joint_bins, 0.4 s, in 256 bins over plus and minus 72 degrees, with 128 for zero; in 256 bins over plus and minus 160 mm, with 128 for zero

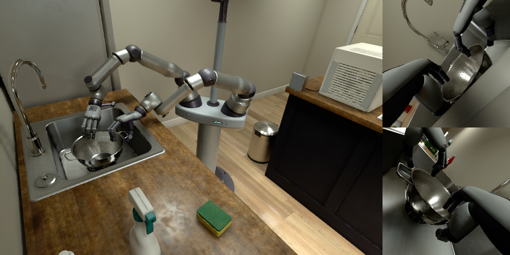R joints 32 41 70 62 37 -116, 634 -467 855, 44 2 -90, 79 47 40, 55, tips 16 16 137, 26 87 138, 6 87 138, -16 96 134. L joints -39 73 71 -131 30 108, 646 -296 883, 54 -1 -84, -68 59 -44, 59, tips 16 -13 137, 26 -87 138, 6 -89 138, -15 -88 133. Camera 1387 289 1547, -80 -25 -55, -32 94 5

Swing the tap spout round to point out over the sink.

128 126 129 127 128 129 182 128 118 128 129 138 128 128 138 128 127 135 128 127 127 129 129 128 127 193 128 139 128 130 116 128 128 117 128 127 117 128
